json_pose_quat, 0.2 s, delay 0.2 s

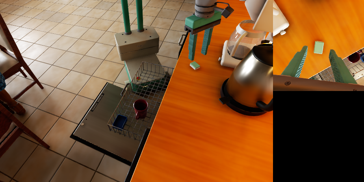R 695 33 395, 10 2 -99, 22 -97 0, 57. Camera 1195 -331 878, -62 11 -78, 25 96 -7
{"arm": {"position": [0.695, 0.033, 0.395], "rotation": [0.004, -0.992, -0.112, -0.053], "gripper": 0.057}}

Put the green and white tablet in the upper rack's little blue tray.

{"arm": {"position": [0.697, 0.032, 0.354], "rotation": [0.005, -0.993, -0.108, -0.050], "gripper": 0.046}}
